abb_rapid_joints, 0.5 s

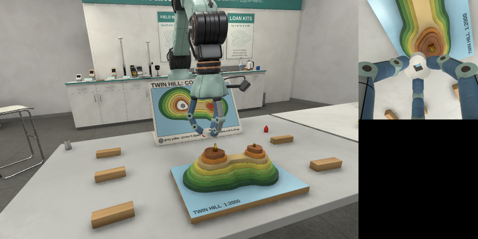R joints 10 46 76 1 54 43, 599 -103 959, 0 0 -100, 59 -80 0, 29, tips 0 -23 146, 19 11 146, -20 11 146. Torso joints 322. Base. Camera 1024 -304 1128, -92 25 -28, 28 96 -5
MoveAbsJ [9.8,46.1,76.0,1.1,54.0,43.2], vmax, fine, tool0;
g_MoveTo 28.8;
Set_thumb [0.0,-22.8,145.8];
Set_index [18.6,10.7,145.8];
Set_middle [-20.0,11.3,145.6];
Set_torso [322.0];
Set_base [0.0,0.0,0.0];

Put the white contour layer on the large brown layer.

MoveAbsJ [10.8,46.9,74.7,0.9,54.3,43.6], vmax, fine, tool0;
g_MoveTo 14.1;
Set_thumb [0.0,-8.1,139.3];
Set_index [0.6,-0.1,136.5];
Set_middle [-1.1,1.0,135.5];
Set_base [0.0,-0.2,0.0];
